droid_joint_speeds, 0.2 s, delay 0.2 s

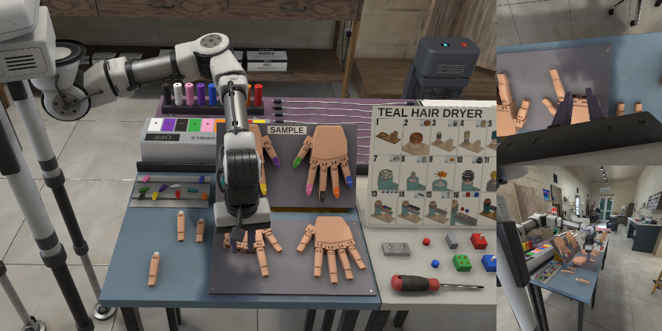R joints 2 102 97 102 -99 -81 -3, 547 -405 925, 1 0 -100, -98 18 -1, 25. Torso joints 654. Base. Camera 350 -989 1665, 26 73 -64, 95 -32 2

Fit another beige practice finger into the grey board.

[-0.31, 0.04, -0.10, 0.78, 0.06, 0.03, -0.43, 0.77, 0.000, 0.000, 0.000, 0.00]
